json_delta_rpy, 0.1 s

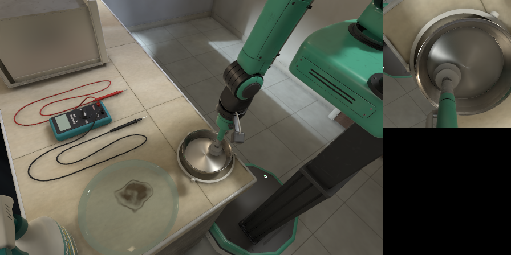R 137 348 24, 0 0 -100, 46 89 0, 40. Camera -86 669 582, 46 -43 -78, -56 -82 12

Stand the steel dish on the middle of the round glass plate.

{"arm": {"position": {"x": -0.1, "y": 0.0, "z": -4.8}, "rotation": {"roll": 0.1, "pitch": 0.1, "yaw": 0.0}, "grip": 0.00}}
